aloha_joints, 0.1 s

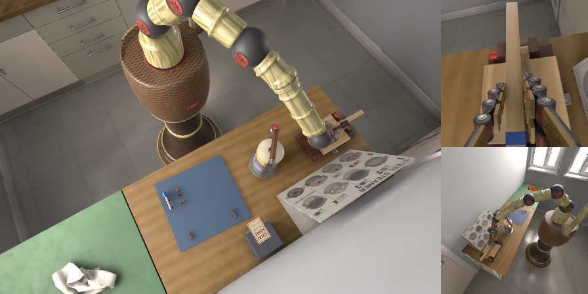R joints -20 47 52 34 61 50 78, 686 438 132, -4 69 -72, 98 -12 -17, 22. Torso joints 439. Base. Camera 762 -248 1164, -29 21 -94, 60 80 -1
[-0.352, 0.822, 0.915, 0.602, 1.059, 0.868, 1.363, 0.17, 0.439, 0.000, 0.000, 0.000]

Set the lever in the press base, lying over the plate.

[-0.367, 0.762, 1.005, 0.607, 1.129, 0.770, 1.229, 0.00, 0.439, 0.000, 0.000, 0.000]
